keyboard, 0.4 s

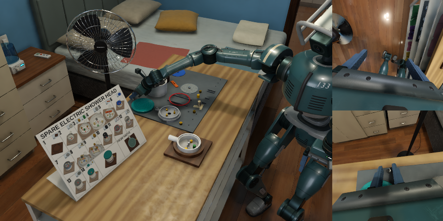R -187 967 1384, -64 73 26, 37 -1 93, 25. L 490 765 639, 0 100 0, -76 0 65, 110. Base. Camera 1802, 0 61 79, 100 0 0

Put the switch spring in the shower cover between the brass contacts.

R> f5 e5 j1
